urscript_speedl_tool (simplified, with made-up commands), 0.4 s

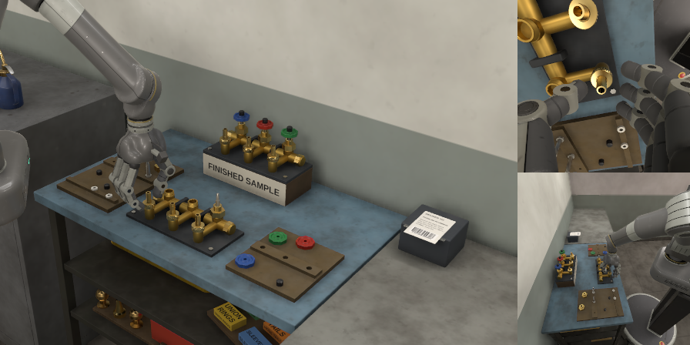R -256 843 1436, 0 100 0, -81 0 -59, 42, tips 0 -34 176, 30 30 178, 0 32 179, -30 30 178. Base. Camera 917, 1 48 88, 100 -2 0

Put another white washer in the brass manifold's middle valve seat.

speedl(in_tool([-0.178, 0.063, -0.007, -0.03, -0.01, -0.41]), a=5)
rq_move(185)
set_thumb([0.000, 0.000, 0.000])
set_index([0.000, 0.000, 0.000])
set_middle([0.000, 0.000, 0.000])
set_ring([0.000, 0.002, 0.000])
set_base([0.000, 0.000, 0.000])
